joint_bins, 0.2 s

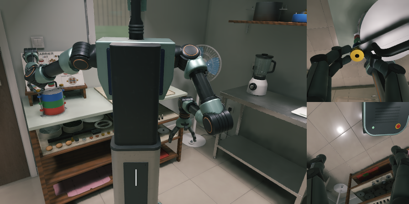R joints -50 17 139 11 -87 -77, 162 -267 794, 0 0 -100, 0 100 0, 126, tips 0 -75 146, 12 74 147, -12 74 147. L joints 34 56 62 46 -106 87, 469 651 995, 0 0 -100, 36 -93 0, 25, tips 0 21 145, 12 -21 147, -12 -20 147. Torso joints 742. Base. Camera -888 -12 1465, 92 -7 -38, -6 -100 3

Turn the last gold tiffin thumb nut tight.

128 128 128 128 128 128 255 128 128 128 128 128 128 128 128 128 128 128 128 128 128 125 29 128 125 127 128 130 128 128 131 128 128 128 128 128
